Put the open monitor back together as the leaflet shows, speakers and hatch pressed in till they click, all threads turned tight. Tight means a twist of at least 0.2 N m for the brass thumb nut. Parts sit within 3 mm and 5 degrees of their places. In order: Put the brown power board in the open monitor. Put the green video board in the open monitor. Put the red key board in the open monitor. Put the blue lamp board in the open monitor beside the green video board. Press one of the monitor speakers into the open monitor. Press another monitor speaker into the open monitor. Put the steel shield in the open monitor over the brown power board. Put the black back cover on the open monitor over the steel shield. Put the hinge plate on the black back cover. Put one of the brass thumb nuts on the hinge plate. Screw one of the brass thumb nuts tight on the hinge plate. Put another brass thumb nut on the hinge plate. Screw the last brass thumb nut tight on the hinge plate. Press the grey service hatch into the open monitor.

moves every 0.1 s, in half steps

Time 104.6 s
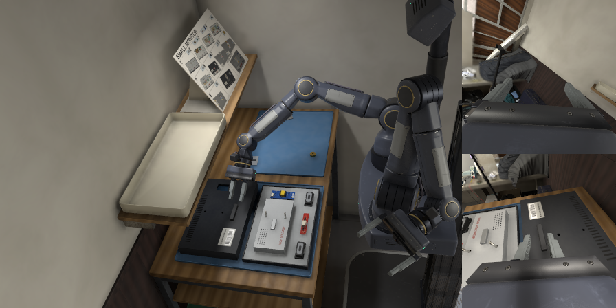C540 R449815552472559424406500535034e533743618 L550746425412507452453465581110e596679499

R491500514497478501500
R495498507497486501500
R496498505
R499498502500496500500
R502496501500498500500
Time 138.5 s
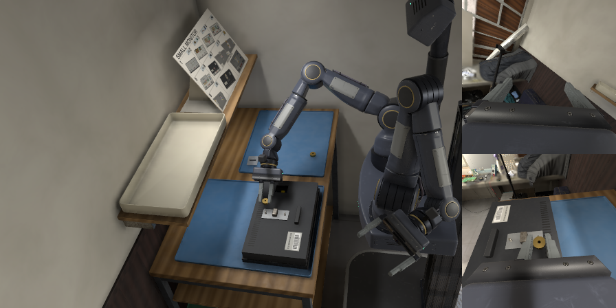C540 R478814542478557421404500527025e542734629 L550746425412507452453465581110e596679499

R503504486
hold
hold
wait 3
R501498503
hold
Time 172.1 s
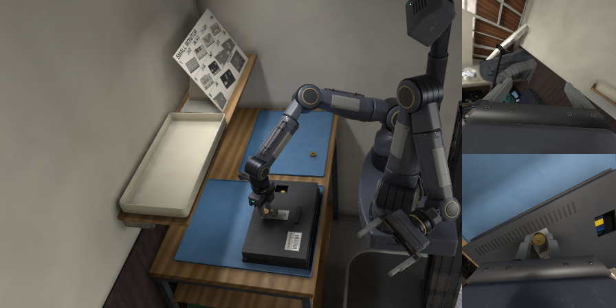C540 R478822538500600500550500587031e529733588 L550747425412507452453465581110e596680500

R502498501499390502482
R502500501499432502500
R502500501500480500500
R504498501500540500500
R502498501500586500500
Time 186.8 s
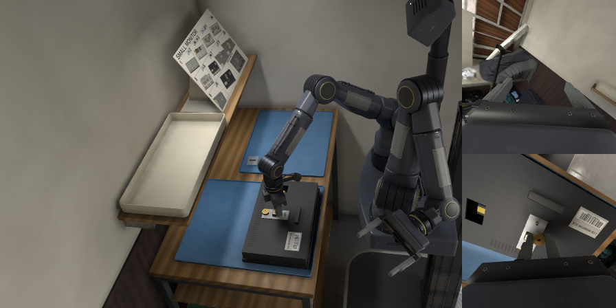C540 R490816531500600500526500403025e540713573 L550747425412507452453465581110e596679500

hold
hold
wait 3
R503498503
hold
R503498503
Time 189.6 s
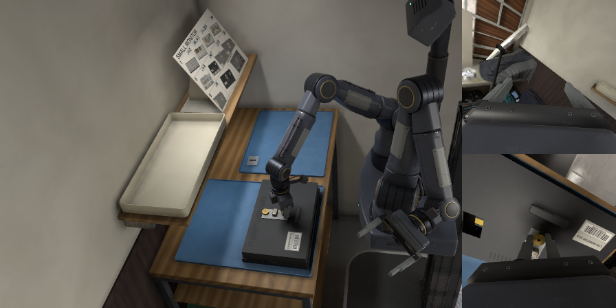C540 R496821533500600500526500403025e541712573 L550747425412507452453465581110e596679499

R504500501500544500500
R504500501500586500500
R504500501500610500500
R504500501500614500500
R504500501500614500500
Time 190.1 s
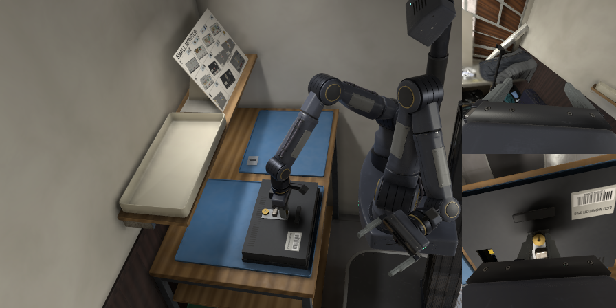C540 R496821533500600500457500410025e544710566 L550747425413507452453465581110e596679499

R504500501500616500500e515496465
R502500501500616500500
R502500501500616500500
R502500501500616500500
R502500501500614500500
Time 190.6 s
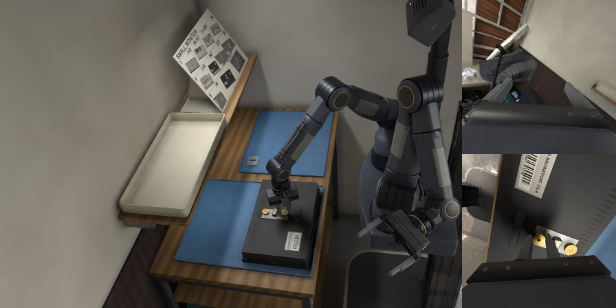C540 R496821533500600500400500491025e549710556 L550747425413507452453465581110e596680500

R502500501500614500500
R502500501500606500500
R502500501500568500500
R502500501500528500500
hold
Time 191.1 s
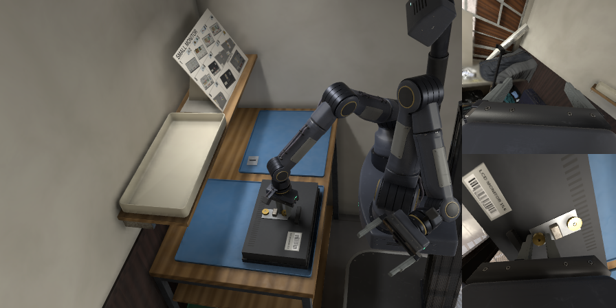C540 R496821533500600500419500559025e552711549 L550747425412507452453465581110e596680500

hold
R502500501500498500510
R504502501500490500506
R504502501500452500500
R502500501500412500500
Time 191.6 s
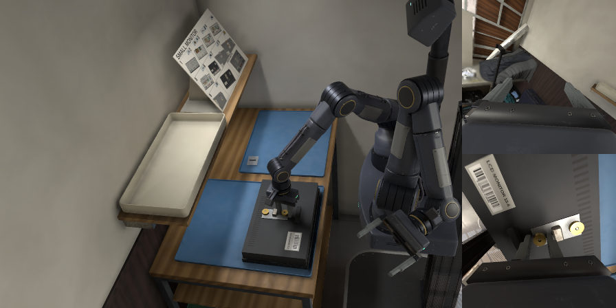C540 R496822533500600500408500540031e552711550 L550747425412507452453465581110e596680500

R501498503500390500500
R502498501500382500500
R502498501500382500500
R502498501500382500500
R501498503500384500500
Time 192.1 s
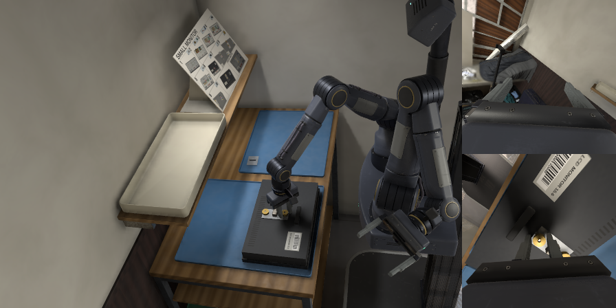C540 R496822533500600501419500442031e547710560 L550747425412507452453465581110e596680500

R501498503500384500500
R502498501500386500500e478508547
R502500501500384500500
R502500501500384500500
R504500501501384498500
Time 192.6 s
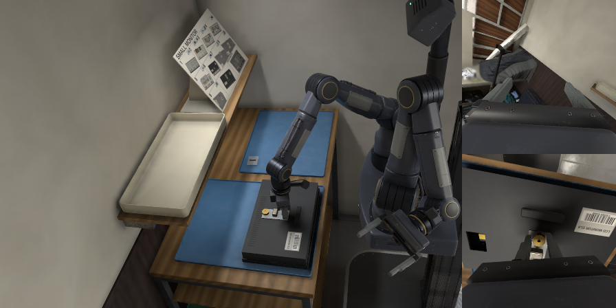C540 R496822533500600500509500400031e542712571 L550747425412507452453465581110e596679499

R504498501501386498500
R502498501500386500500
R502498501500382500500
R502500501500382500500
R501498503500384500500
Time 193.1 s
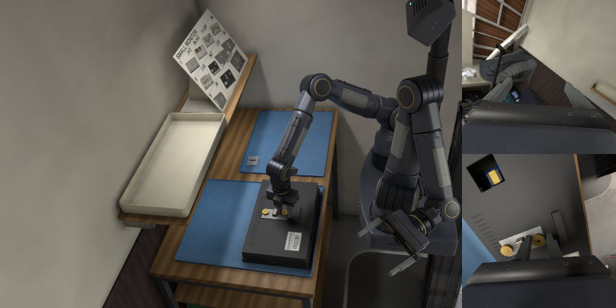C540 R496822533500600500590500457031e538716580 L550747425412507452453465581110e596679499

R502498501500384500500
R504500501500386500500
R502500501500384500500
R502498501500384500500
R502498501500384500500
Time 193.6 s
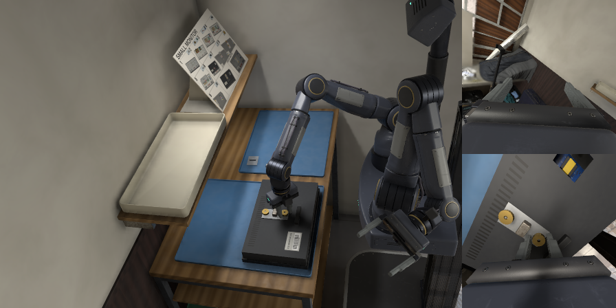C540 R496822533500600500584500555031e534721587 L550747425412507452453465581110e596679499

R504500501500384500500
R504500501500384500500e488528527
R502498501500384500500
R502498501500390500484
R502498501500430500500
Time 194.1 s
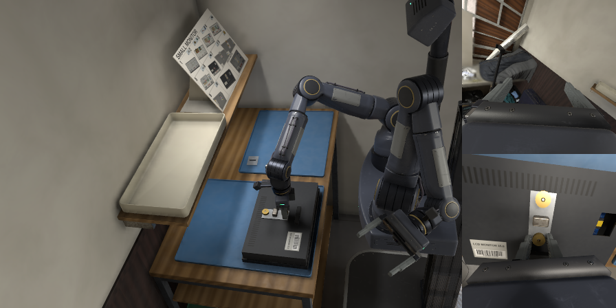C540 R496822533500600501500499600031e532728593 L550747425412507452453465581110e596679499

R502498501500480500500
R502498501500542500500
R502498501500590500500
R502498501500612500500
R502498501500616500500
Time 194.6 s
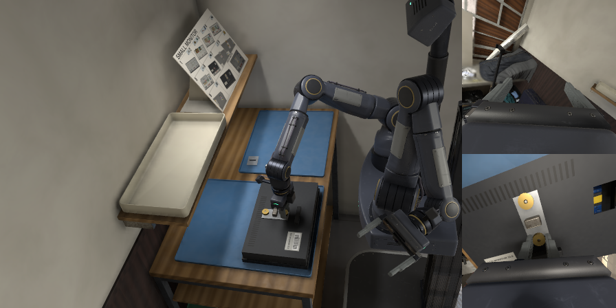C540 R496822533500600500554500584024e533725591 L550747425412507452453465581110e596679499

R502498501500618500500e510480480
R504498501500618500500
R503498503500618500500
R503498503502618501500
R503498503502620501500
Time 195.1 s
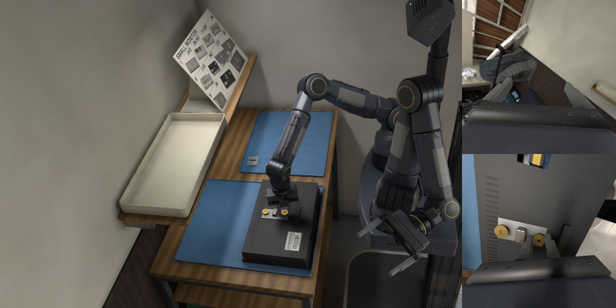C540 R496822533500600500600500495024e536719585 L550747425413507452453465581110e596680500

R503498503500616500500
R504498501500618500500
R504498501500618500500
R506498502500618500500
R506498502500616500500e514486469
